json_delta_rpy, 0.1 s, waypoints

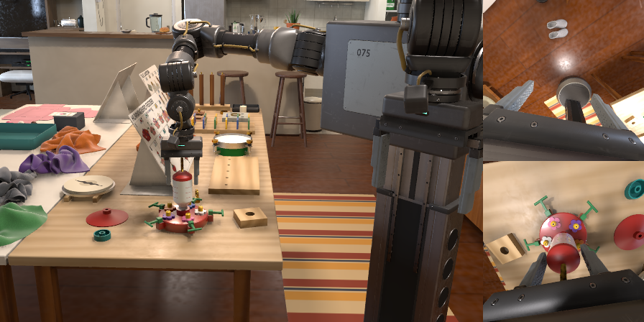R 369 -462 131, 0 0 -100, 79 -62 1, 64. L 544 293 370, 0 0 -100, 0 -100 0, 110. Base. Camera 1126 558 597, -66 -69 -31, -72 69 2

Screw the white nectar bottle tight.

{"right": {"position": {"x": 0.6, "y": 0.7, "z": -0.6}, "rotation": {"roll": -0.1, "pitch": 0.1, "yaw": 31.1}, "grip": 0.12}, "left": {"position": {"x": -0.4, "y": 0.2, "z": -0.2}}}
